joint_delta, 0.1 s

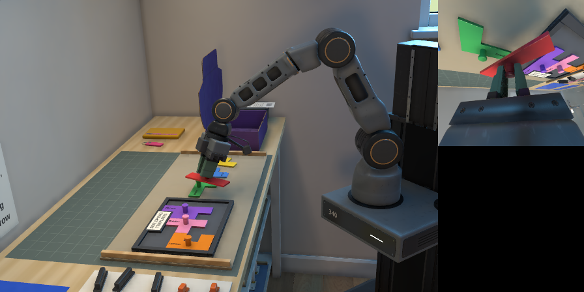R joints 31 19 106 18 35 -39, 505 -233 905, 40 -4 -91, 9 100 0, 16. Torso joints 387. Base. Camera 1067 900 1451, -45 -82 -35, -87 49 -6

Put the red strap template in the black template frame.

R478540447527531418493 B500500500
